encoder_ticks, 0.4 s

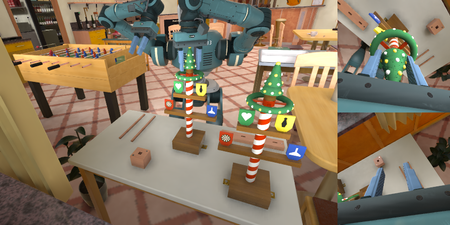R joints 147 45 -106 120 96 -100 -86, 411 -225 406, 56 -31 -77, -49 -87 0, 40. L joints 119 7 -91 65 -65 104 -98, 477 2 361, 0 0 -100, 35 -94 0, 50. Torso joints 282. Base. Camera 1142 64 550, -85 -19 -49, -19 98 -5
3717,2564,844,3408,3143,915,1075,40,3401,2124,1016,2785,1312,3236,928,50,282,0,0,2048

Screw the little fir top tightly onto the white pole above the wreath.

3717,2564,844,3408,3143,915,1075,40,3403,2123,1017,2781,1313,3239,926,64,282,0,0,2048
